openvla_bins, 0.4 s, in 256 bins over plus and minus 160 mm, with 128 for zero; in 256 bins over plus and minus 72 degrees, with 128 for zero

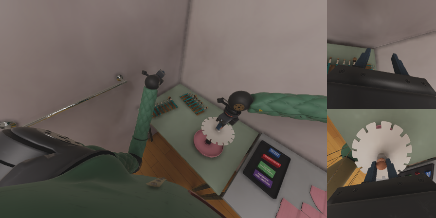R 331 99 631, 0 64 77, 84 -42 34, 27. L -25 -247 807, 18 -46 87, 66 -60 -46, 60. Base. Camera 1564, 0 -64 -77

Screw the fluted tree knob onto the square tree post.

128 131 133 128 128 128 54 128 128 128 128 128 128 139 128 128 128
